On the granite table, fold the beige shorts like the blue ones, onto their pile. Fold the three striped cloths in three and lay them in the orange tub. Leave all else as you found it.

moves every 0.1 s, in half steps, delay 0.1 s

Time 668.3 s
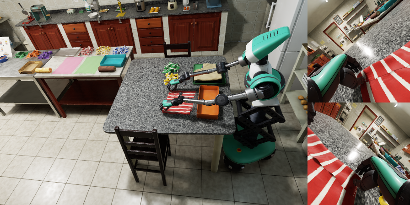C543 R504824642466594502406466506020t515529625i521564625m504564625r487565621l472567609e627780649 L485824575468594512589534469022t515471624i521435625m504435626r487434622l473432609e598769529

hold
R500496500 L500496500
R500482500 L503482499
R502466501501500498500 L503466497
R506444500499498496500e501488526 L506444496499500497500
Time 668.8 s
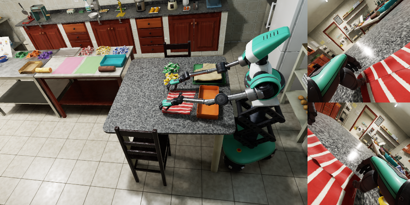C543 R503824642466594502406466506030t515525624i521569625m504569625r488570621l472571609e626780649 L485824576468594512589534469029t515475624i521431625m504431626r487430622l473428609e597769529

R513430500498498493500t500498500i500502500m500502500r500502500l500502500e502482530 L515430495496500492500t500502500i500498500m500498500r500498500l500498500
R522426499500496487500t500497500i500503500m500503500r500503500l500503500 L525426494494502487500t500503500i500497500m500497500r500497500l500497500
R530430494500494483500t500498500i500502500m500502500r500502500l500502500 L539430493493506483500t500502500i500498500m500498500r500498500l499498500
R541440491500492481500t500497500i500503500m500503500r500503500l500504500 L550442490492508482500t500504500i500497500m500497500r500497500l499497500e496490452
R548448490500492481500l500502500 L557450489492508482500t500502500r500498500
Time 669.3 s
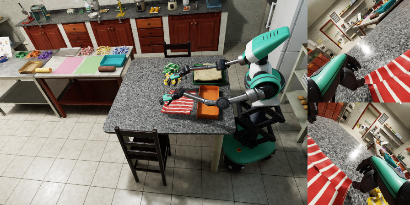C543 R507809641473596502404473504034t515523624i521571625m504571625r487572621l472574609e627775655 L489808574474596509590527467033t515477624i521429625m504429626r487428622l473426609e596769519

R555460488500492481500t500496500i500504500m500504500r500504500l500504500 L564460487493508483500t501504500i500496500m500496500r500496500l500496500
R560466487500494483500t500498500i500502500m500502500r500502500l500502500 L569466486495506483500t501502500i500498500m500498500r500498500l500498500
R562474486500494483500t500496500i500503500m500503500r500503500l500503500 L573474486495506485500t500504500i500497500m500497500r500497500l500497500
R565478485499494485500t500498500 L575480486495506485500t500502500
R566484483499494485500t500496500i500503500m500503500r500503500l500503500 L576486484495506485500t500504500i500497500m500497500r500497500l500497500
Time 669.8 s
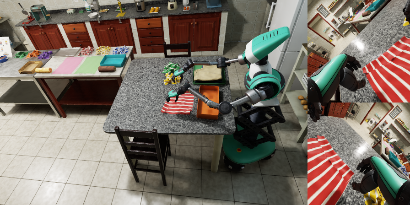C543 R523797638489599501401489497042t515519624i521575625m504576625r487576622l472578609e630775662 L507797571489599504591511460042t515481624i521425625m504425626r487424622l472422609e598770506

R563490484498496487500t500498500 L573490486496506488500t500502500
R552496487500496489500t500497500i500502500m500502500r500502500l500502500e518502521 L559494489497504490500t500503500i500498500m500498500r500498500l500498500
R539498491501498492500 L543498492497502490500
R521500495i500501500l500501500 L523500495t500501500i500499500r500499500
R508500496499500497500 L509502499
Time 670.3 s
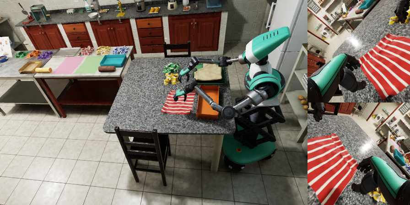C543 R537794634498600500400498493049t515515624i521579625m504579625r487579621l473581609e635776668 L524794567499600500590502456049t515485624i521422625m504421626r487421622l472419609e601772497

hold
hold
R499512497500504500500t500501500 L498510506
R500528494500508500500r500499500l500499500 L495524509500496500500t500499500m500501500r500501500l500501500
R498548487500512500500i500499500m500499500 L491544514500494500500i500501500
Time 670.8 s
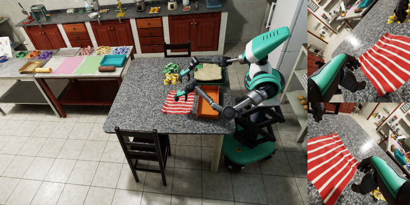C543 R538795634499600500400499494050t515514624i521579625m504579625r487579621l473582609e635776668 L525795567500600500590500456050t515486624i521421625m504421626r487420622l472418609e601772497

R497558484500516500500t500502500i500498500m500498500r500498500l500498500 L490556516500492500500t500498500i500502500m500502500r500502500l500502500e504514512
R497564484500518500500t501506500i500497500r500499500 L490564516499490502500t500495500i500503500e504516512
R498564489500520500500t500502500i500498500m500498500r500498500l500498500 L491564514501490503500t500498500i500502500r500502500
R500564489500518500500t500506499i500497499m500498499r500499500 L495566513502490501500t500494499i500503499m500502499l500501500
R499560491501518503500t500499500i500499500m500499500 L497566509500490500500t500501500i500501500m500501500
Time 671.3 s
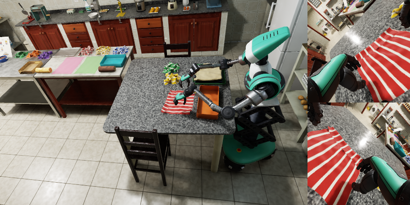C543 R537810630500600500400500508043t515518624i521577625m504577625r487578621l473580609e637782664 L522809571499600500593501463044t515482624i521424625m504423626r487422622l472420609e602776500

R500562494501514503500 L499566508i500499500
R500558494500508500500i500501500 L498564506500496500500
R499546496500504500500i500501500 L499552504t500501500i500499500
R498534499 L499538502
R500518500500502500500 L502518501
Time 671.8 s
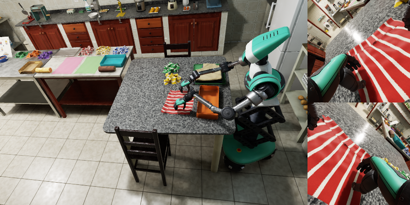C543 R537825629499600500402499519043t515518624i521576625m504576625r487577622l473579609e638788660 L522826573500600500595500468044t515483624i521423625m504424626r487423622l472421609e604782504

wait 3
L500500500
hold
L500500500
L500500500
hold
hold
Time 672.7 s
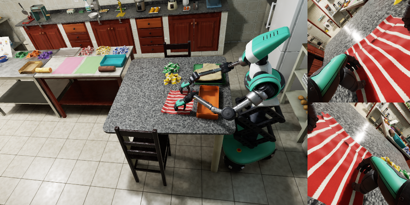C543 R537827629499600500402500520044t515518624i521576625m504576625r487577622l473579609e639788660 L522829573500600500595500468044t515483624i521423625m504424626r487423622l472421609e605783504

R501500498 L500500500499498502500
R501504498 L498502499
R501508498 L501506498
R500508500 L501508498
R500508500 L500508500
R500510500 L500506500
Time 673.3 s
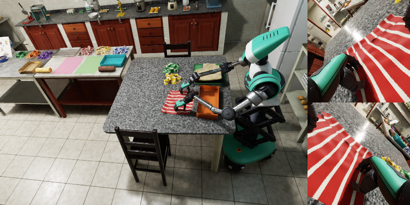C543 R537828629499600500402499520043t515518624i521576625m504576625r487577622l473579609e639789659 L522830573499600500595501469044t515483624i521423625m504424626r487423622l472421609e605783504

R502512501500500500500m500501500 L500506500
L500508500
L499510502
Rt500499500
hold
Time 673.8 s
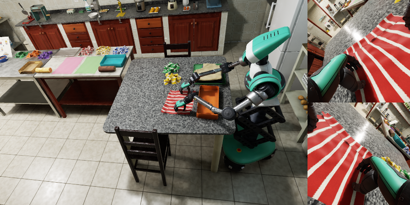C543 R537828629499600500402499520044t515518624i521577625m504576625r487577622l473579609e639789659 L522830573499600500595501469044t514482624i521423625m504424626r487423622l472421609e605783505

hold
R500510500
Ri500499500m501501501 L498510499501498498500t502500501m500499500
R500512500501500498500 L498508499499498496500
hold
Rt500504500i500498500m500499500r500496500l500496500 L500508500500500500500t501496500i500502500m500501500r500504500l500504500
R502510501500500500500t501515498i500493499m500497499r500494500l500494500 Lt501486497i500507499m500504499r500506500l500506500
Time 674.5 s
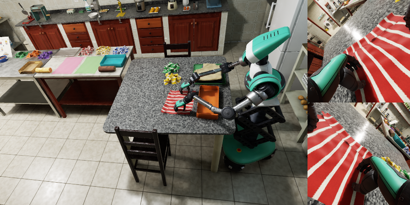C543 R537828629499600500402499520044t515517624i521576625m504576625r487577622l473579609e639789659 L522830573501600500595499469044t515483625i521423625m504424625r487423622l472421609e605783506

Rt502527493i500486497m500493498 L500510500501500503500t502474494i500513498m500508499l500506500
R499510502501500503500t504538486i499480495m500489497r500496500l500496500 Lt504463487i499519495m500511497r500504500l500504500
R500510500t503529488i499483496m500489498r500496500l500496500 L501508498501500503500t503471489i499517496m500511498r500504500l500504500
R503508499501500503500t501512496r500494500l500494500 Lt502487495m500508499r500506500l500506500
Rt500502501i500494500m500496501r500493500l500493500 L501504498501500503500t500500501i500505500m500504501r500507500l500507500
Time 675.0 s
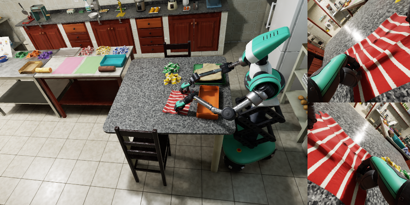C543 R537829629498600501402497520001t517548616i520561622m504567622r487571621l473572609e639789659 L521831573499600501595501469002t517453617i520438622m504434623r487430622l472428609e605784505

R502508501t500497503i500495500r500493500l500494500 L501506498t499504503i500503501m500502501r500507500l500506500
R502510501499500502500t499496503i500496500m500500501r500496500 L501508498499500502500t499505503r500504500
R502512501501500503500t499490504i500500501m500502501r500501500l500501500 L501510498499500502500t499510504i500499501m500499501r500499500l500499500
R502512501t499486505i501503502m500503502 Lt499513504i501497501m500498501
R502512501500500500500t499486505i501505502r500503500 L501512498500500500500t499513504i501496501r500497500
